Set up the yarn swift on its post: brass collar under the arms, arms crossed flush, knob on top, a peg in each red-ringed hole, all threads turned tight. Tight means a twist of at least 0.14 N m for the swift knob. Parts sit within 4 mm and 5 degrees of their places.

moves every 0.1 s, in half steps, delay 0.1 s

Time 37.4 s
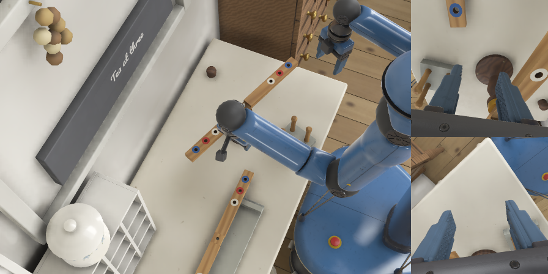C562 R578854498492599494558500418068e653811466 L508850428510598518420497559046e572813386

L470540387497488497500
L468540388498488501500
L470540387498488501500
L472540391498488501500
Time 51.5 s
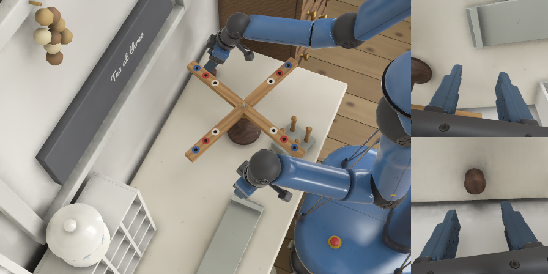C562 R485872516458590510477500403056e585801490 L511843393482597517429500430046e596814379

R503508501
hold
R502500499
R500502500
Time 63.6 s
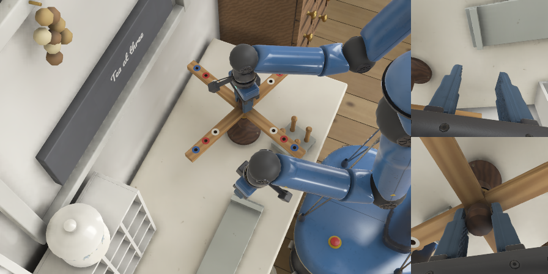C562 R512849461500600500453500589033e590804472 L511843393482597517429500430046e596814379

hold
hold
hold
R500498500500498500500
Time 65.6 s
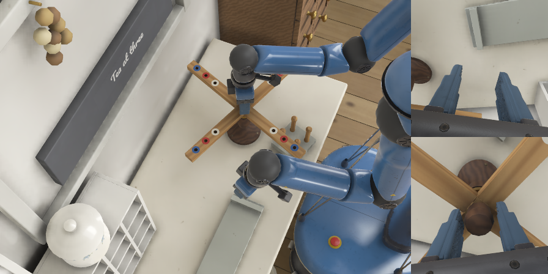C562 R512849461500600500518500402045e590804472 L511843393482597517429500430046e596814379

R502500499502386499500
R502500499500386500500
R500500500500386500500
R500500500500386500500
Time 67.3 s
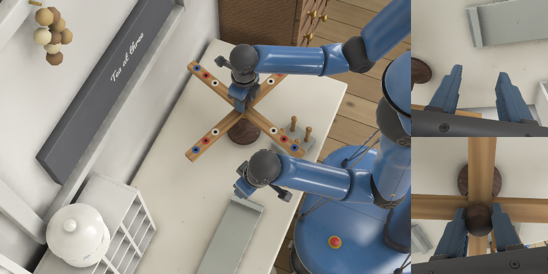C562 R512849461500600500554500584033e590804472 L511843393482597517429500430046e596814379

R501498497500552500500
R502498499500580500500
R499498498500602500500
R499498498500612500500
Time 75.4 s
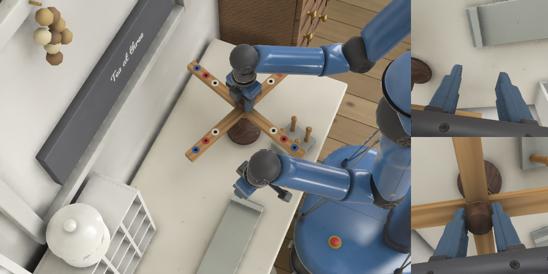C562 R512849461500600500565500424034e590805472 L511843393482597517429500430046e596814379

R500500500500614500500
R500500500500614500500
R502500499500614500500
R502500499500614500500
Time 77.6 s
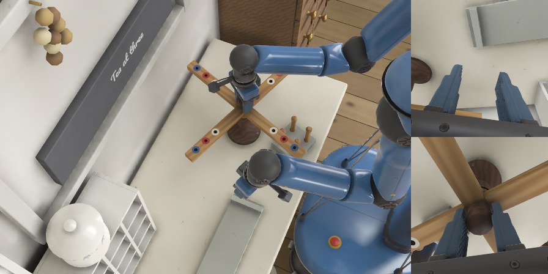C562 R512849461500600500454500589034e590804472 L511843393482597517429500430046e596814379

hold
hold
R500498500500498500500
R500500500500476500500
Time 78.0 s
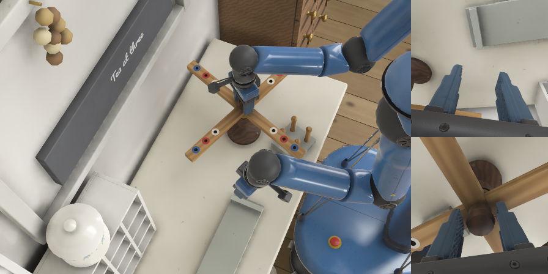C562 R512849461500600500453500588045e590804472 L511843393483597517429500430046e596814379

R500500500500448500500
R500500500500420500500
R500498500500398500500
R501498502500390500500
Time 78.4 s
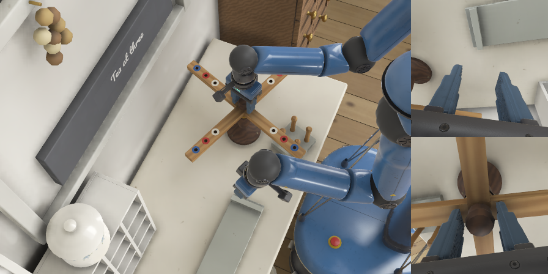C562 R512849461500600500419500558045e590804472 L511843393482597517429500430046e596814379

R501500502500388500500
R500500500500386500500
R500500500500386500500
R500500500500386500500
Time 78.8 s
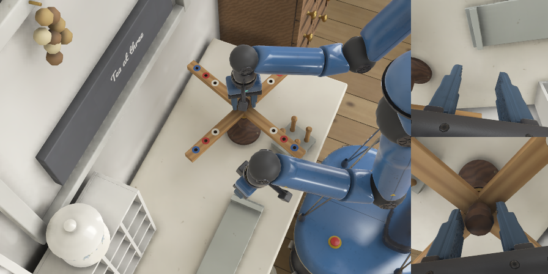C562 R512849461500600500403500476045e590804472 L511843393482597517429500430046e596814379

R500500500500386500500
R500500500500386500500
R502500499499386498500
R502498499499386498500
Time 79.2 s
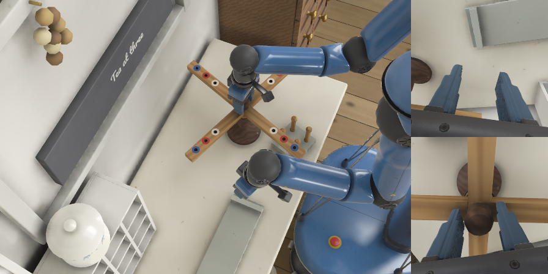C562 R512849461500600500455500411045e590805472 L511843393482597517429500430046e596814379

R500498500500386500500
R500500500500386500500
R500500500500386500500
R500500500500386500500
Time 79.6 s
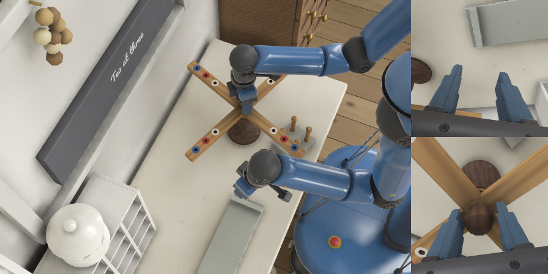C562 R512849461500600500529500404045e590804472 L511843393482597517429500430046e596814379

R500500500500386500500
R500498500500388500500
R500498500500386500500
R500500500500386500500
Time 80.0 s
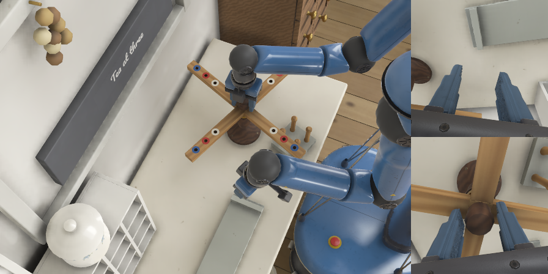C562 R512849461500600500595500470045e590804472 L511843393482597517429500430046e596814379

R500500500500386500500
R500500500500386500500
R500500500500390500500
R502498499500406500500
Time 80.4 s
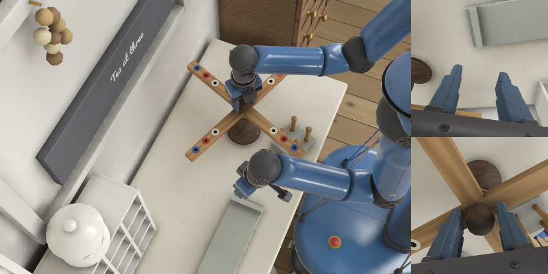C562 R512849461500600500590500544045e589804472 L511843393482597517429500430046e596814379

R502498499500428500478
R500500500500460500500
hold
hold
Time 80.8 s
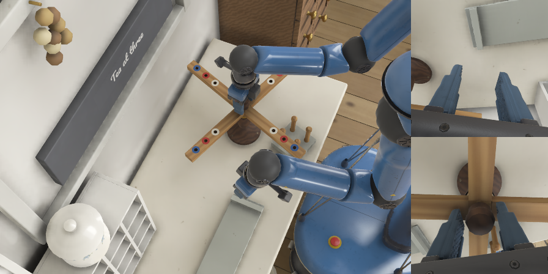C562 R512849461500600500554500584045e590804472 L511843393482597517429500430046e596814379

hold
hold
R500500500500502500500
R500500500501522502500
R500500500501550502500
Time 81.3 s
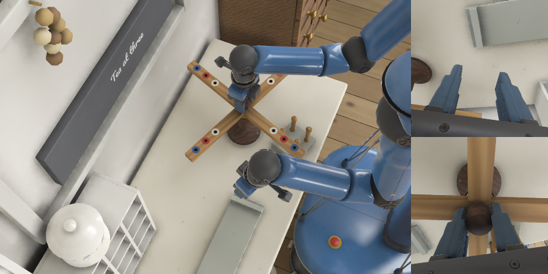C562 R512849461500600500554499584033e589804472 L511843393482597517429500430046e596814379

R499500498498580501500
R499500498498602501500
R499500498500612500500
R499500498501614502500
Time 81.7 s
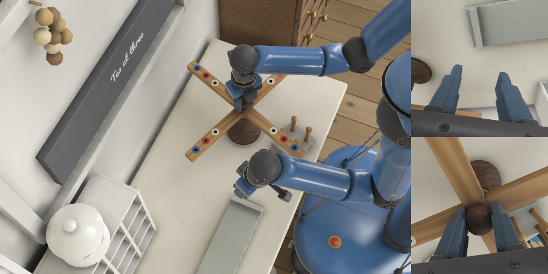C562 R512849461500600500586500551033e590804472 L511843393482597517429500430046e596814379

R500500500501614502500
R500500500501614502500
R500500500501614502500
R499500498501614502500
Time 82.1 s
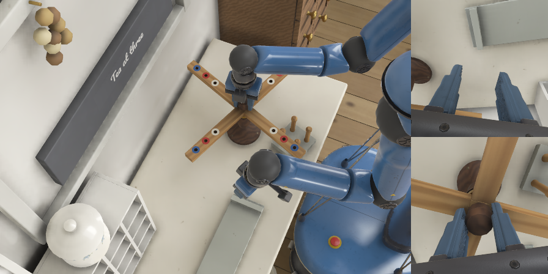C562 R512849461501600500591500458033e590804472 L511843393483597517429500430046e596814379

R499500498501614502500
R500500500501612502500
R500500500501614502500
R500500500501614502500
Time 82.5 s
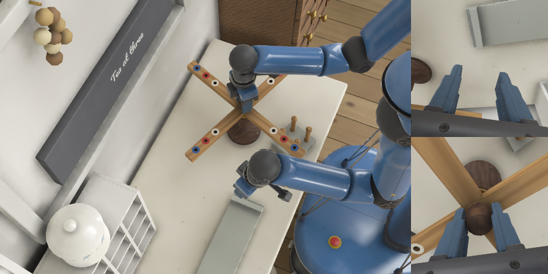C562 R512849461500600500528500404033e590804472 L511843393482597517429500430046e596814379

R500500500501614502500
R500500500502614499500
R499500498502614499500
R499500498502614499500
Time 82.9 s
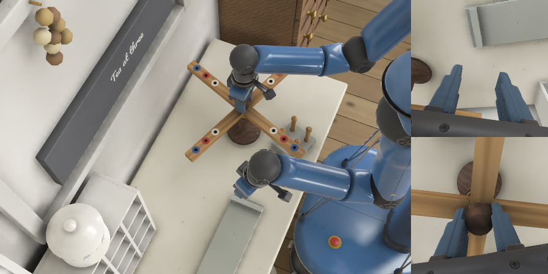C562 R512849461500600500444500417033e590804472 L511843393482597517429500430046e596814379

R500500500502614499500
R500500500502614499500
R500500500500614500500
R500500500500614500500
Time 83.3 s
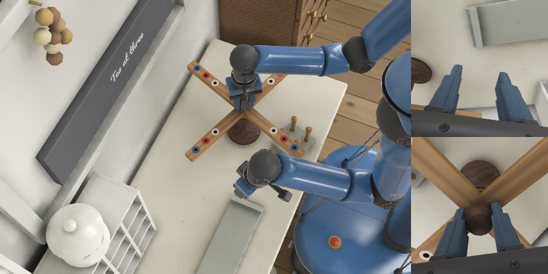C562 R512849461500600500401500489033e590805472 L511843393482597517429500430046e596814379

R499500498500614500500
R499500498500610500500
R499500498500594500500
R499500498500572500500
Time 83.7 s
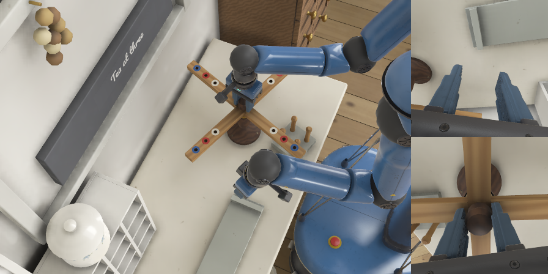C562 R512849461500600500426500567033e590805472 L511843393482597517429500430046e596814379

R499500498500542500500
hold
hold
R500500500500498500512
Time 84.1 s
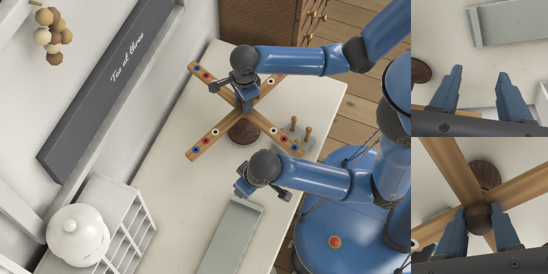C562 R512849461500600500454500589033e590805472 L511843393482597517429500430046e596814379

hold
hold
hold
hold
hold
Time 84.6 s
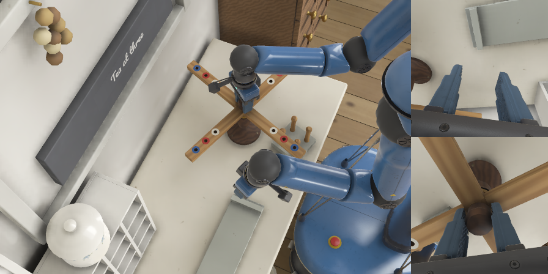C562 R512849461500600500453500588033e590805472 L511843393482597517429500430046e596814379

hold
hold
R500498500500498500500
R500498500500476500500
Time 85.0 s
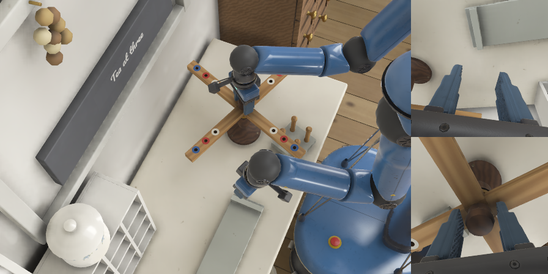C562 R512849461500600500453500588045e590805472 L511843393483597517429500430046e596814379

R500500500500450500500
R500500500500422500500
R500500500500398500500
R502500499500388500500
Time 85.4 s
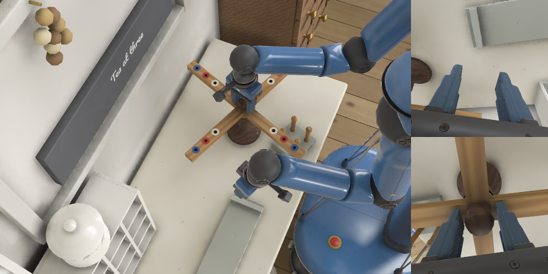C562 R512849461500600500419500558045e590805472 L511843393482597517429500430046e596814379

R502500499500386500500
R500498500500386500500
R500498500500386500500
R500500500502386499500
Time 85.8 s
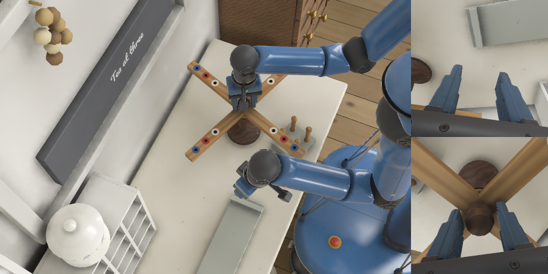C562 R512849461499600500403499476045e590805472 L511843393482597517429500430046e596814379

R500500500502386499500
R500500500499386498500
R500500500499386498500
R500500500500388500500
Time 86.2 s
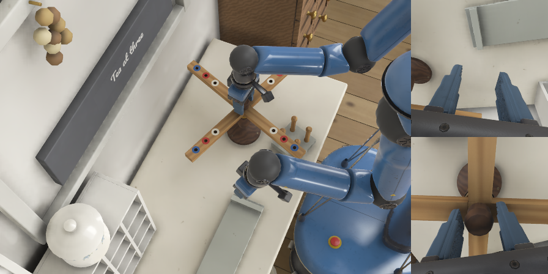C562 R512849461500600500455500410045e590805472 L511843393482597517429500430046e596814379

R500498500500386500500
R500498500500386500500
R500500500500386500500
R502500499500386500500
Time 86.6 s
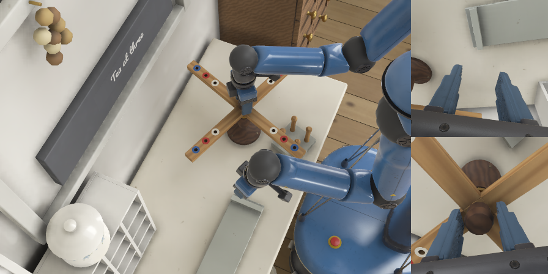C562 R512849461500600500529500404045e590804472 L511843393482597517429500430046e596814379

R502500499500386500500
R500500500500386500500
R500500500500386500500
R500498500500386500500
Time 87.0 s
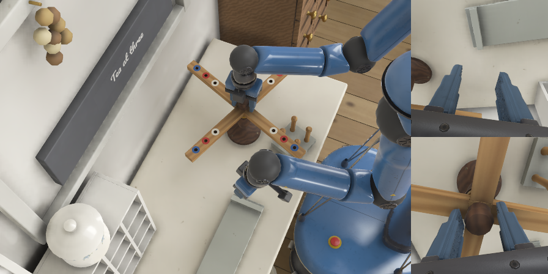C562 R512849461500600500596500470045e590805472 L511843393482597517429500430046e596814379

R500498500500388500500
R500500500500388500500
R500500500500388500500
R500500500500406500500
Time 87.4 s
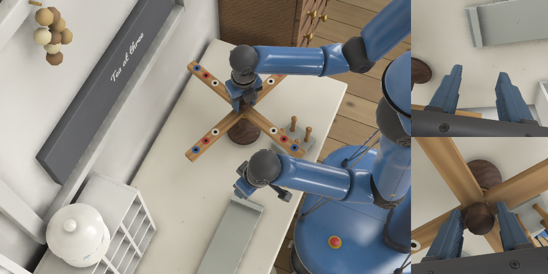C562 R512849461500600500585500553045e590804472 L511843393482597517429500430046e596814379

R500500500500428500477
R500500500500458500500
hold
hold
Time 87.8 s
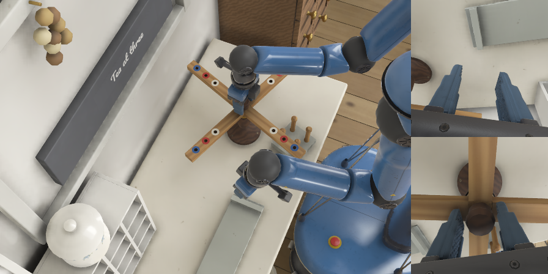C562 R512849461500600500553500585043e590804472 L511843393482597517429500430046e596814379

R500498500
hold
R500498500500502500500
R500498500501524502500
R499498498501552502500
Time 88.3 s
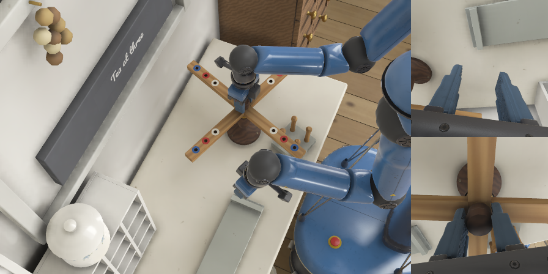C562 R512849461500600500556500583033e590804472 L511843393483597517429500430046e596814379

R499498498500580500500
R499498498500600500500
R499498498501610502500
R499498498501612502500
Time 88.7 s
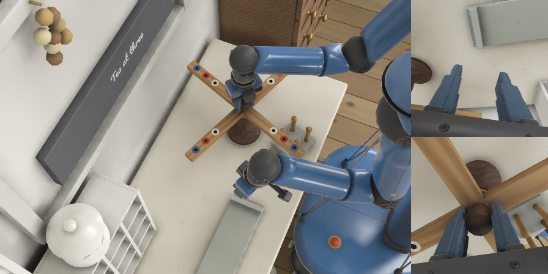C562 R512849461500600500595500533033e590804472 L511843393482597517429500430046e596814379

R499498498500614500500
R499498498501614502500
R499498498501612502500
R499498498501612502500
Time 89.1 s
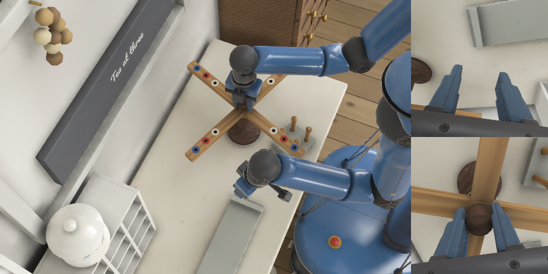C562 R512849461500600500586500450033e590804472 L511843393482597517429500430046e596814379

R499498498501614502500
R499498498501614502500
R499498498501612502500
R499498498501612502500
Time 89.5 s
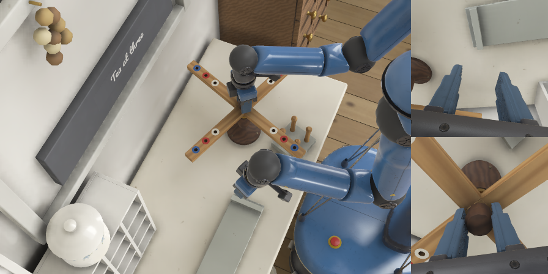C562 R512849461500600500518500402033e590804472 L511843393482597517429500430046e596814379

R500498500501614502500
R500498500501614502500
R499498498500614500500
R499498498500612500500
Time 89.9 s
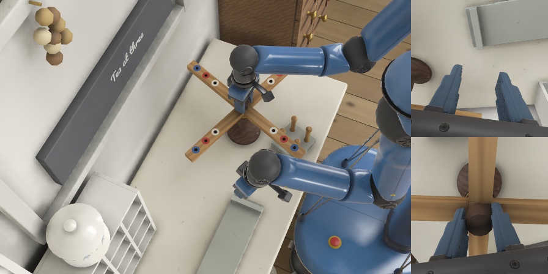C562 R512849461500600500438500422033e590805472 L511843393483597517429500430046e596814379

R499498498500612500500
R500498500500610500500
R500498500500594500500
R500498500500572500500
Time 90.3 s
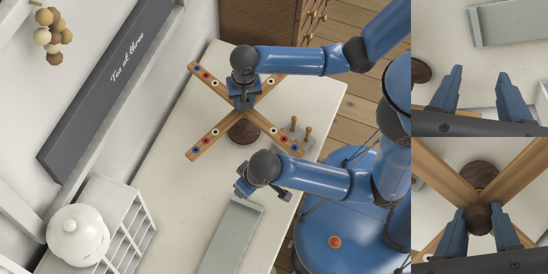C562 R512849461500600500400500493033e590805472 L511843393483597517429500430046e596814379

R500498500500542500500
R500498500500516500500
hold
hold
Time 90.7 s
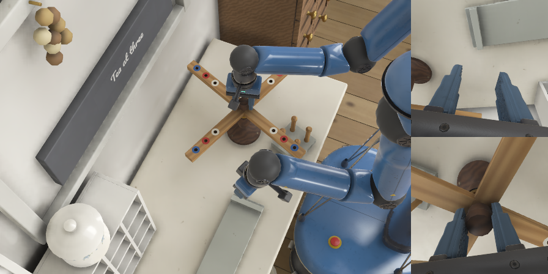C562 R512849461500600500401500516033e590805472 L511843393482597517429500430046e596814379

R500498500500506500523
hold
hold
hold
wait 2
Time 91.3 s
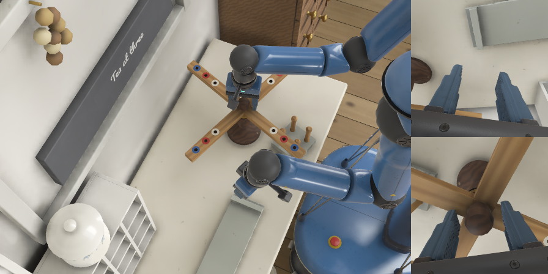C562 R512849461500600500402500518056e590805472 L511843393482597517429500430046e596814379

hold
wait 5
R500478500500500504500
R500454500499498509500
R506434500501490513500
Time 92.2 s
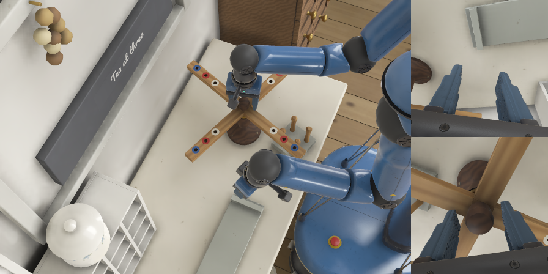C562 R512848461498600500402499519056e590805472 L511843393483597517429500430046e596814379

R514428503501478515484
R529448508506458515500
R543478512511440513500
R552500512514434510500
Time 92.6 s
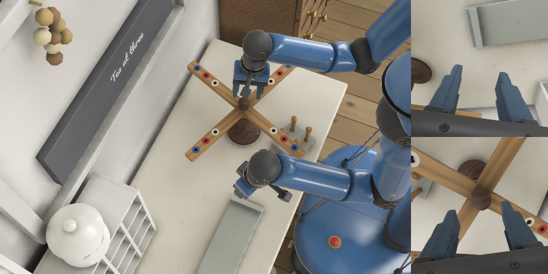C562 R515834462488599500401488501056e595807472 L511843393483597517429500430046e596814379

R554514512514432503500
R553522510515432499500
R550524507515432494500
R549524499512434491500
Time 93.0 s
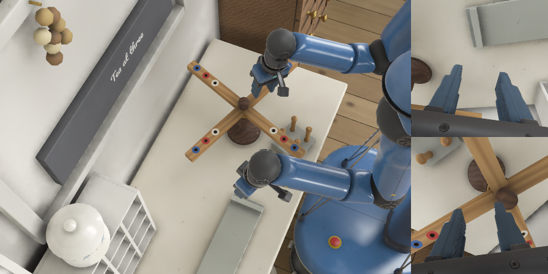C562 R527836465483598502414486450040e608812474 L511843393482597517429500430046e596814379

R547524493511432489500
R544524486509432490500
R538526477506432493500
R533524468504432499500
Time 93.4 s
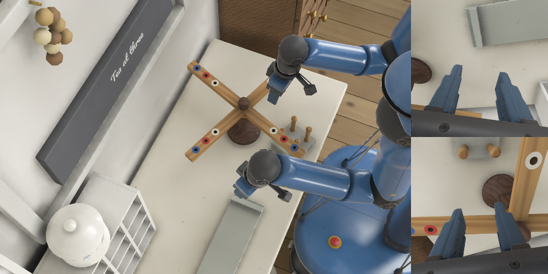C562 R537842463488599503450497414040e617813475 L511843393483597517429500430046e596814379

R531524463501432504500
R528524455500432504500
R523524448500432504500
R521524443500432506500
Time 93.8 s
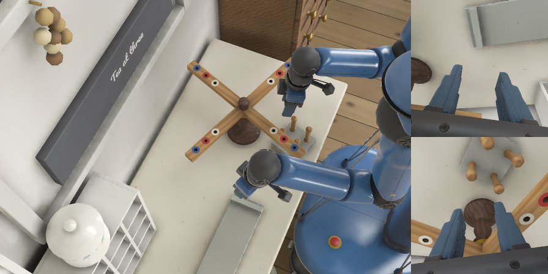C562 R544847455486599498500498400040e625814476 L511843393482597517429500430046e596814379

R520528441500432506500
R521530443498434505500
R521532447498438505500
R516534462499454503500
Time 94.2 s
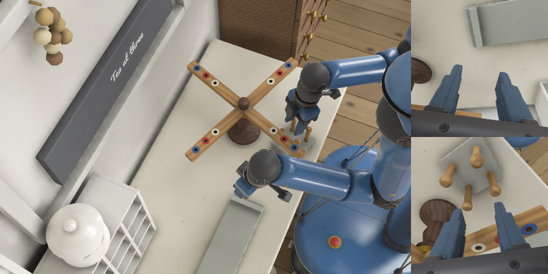C562 R548853442484598491549500413040e629815477 L511843393483597517429500430046e596814379

R509532477500474500500
R503520490498488501500
hold
R500500500500500500500
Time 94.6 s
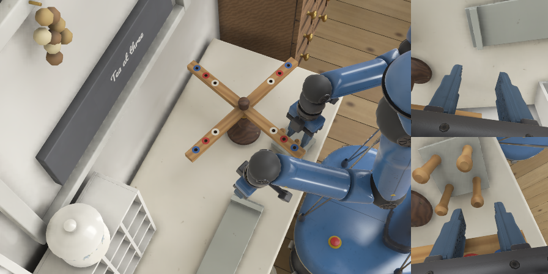C562 R550860436486598486569500428040e631815477 L511843393482597517429500430046e596814379

hold
R500500500
R501506502
R501514502
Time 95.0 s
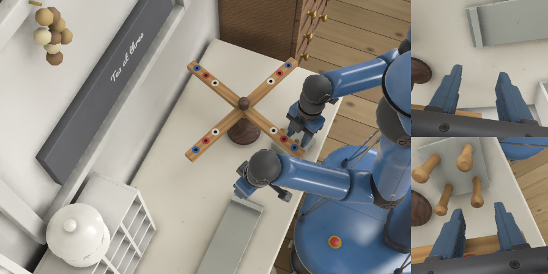C562 R550860436486598486569500428040e631815477 L511843393482597517429500430046e596814379

R501524502
R501530502
R501532502
R500528500
